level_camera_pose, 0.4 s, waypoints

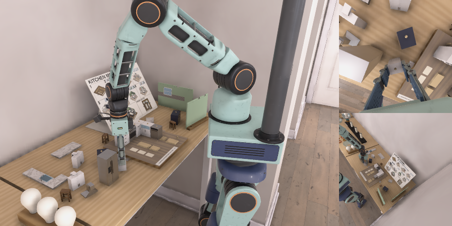R -183 607 910, 0 100 0, -22 0 98, 39. Base. Camera 662, 1 41 91, 100 -1 0
R454652478500600500478500598039 B500500500

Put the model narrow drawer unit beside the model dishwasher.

R461637480500600500452500588033
